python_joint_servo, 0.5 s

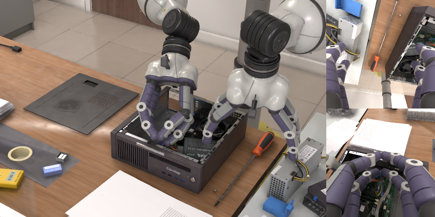R joints 82 -10 -95 47 51 -43 145, 1025 255 105, 69 33 -64, 38 -92 -7, 0, tips 29 -8 235, 29 12 235, -29 12 236, -29 -15 236. L joints 83 26 -70 40 -102 104 -56, 906 467 127, -15 -6 -99, 36 -93 0, 202, tips 29 116 235, 29 -115 234, -29 -116 235, -29 115 235. Torso joints 591. Camera 1924 924 930, -67 -50 -55, -61 79 2
right.servo_j([1.436, -0.175, -1.661, 0.816, 0.886, -0.742, 2.535])
right.gripper.move(0.000)
right.move_thumb(0.029, -0.008, 0.235)
right.move_index(0.029, 0.012, 0.235)
right.move_middle(-0.029, 0.012, 0.236)
right.move_ring(-0.029, -0.015, 0.236)
left.servo_j([1.457, 0.458, -1.218, 0.702, -1.778, 1.819, -0.981])
left.gripper.move(0.202)
left.move_thumb(0.029, 0.116, 0.235)
left.move_index(0.029, -0.115, 0.234)
left.move_middle(-0.029, -0.116, 0.235)
left.move_ring(-0.029, 0.115, 0.235)
torso.move(0.591)

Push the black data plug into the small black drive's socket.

right.servo_j([1.432, -0.174, -1.661, 0.815, 0.881, -0.738, 2.536])
right.move_thumb(0.029, 0.006, 0.229)
right.move_index(0.029, -0.007, 0.227)
right.move_middle(-0.029, -0.009, 0.227)
right.move_ring(-0.029, 0.007, 0.227)
left.move_index(0.029, -0.115, 0.235)
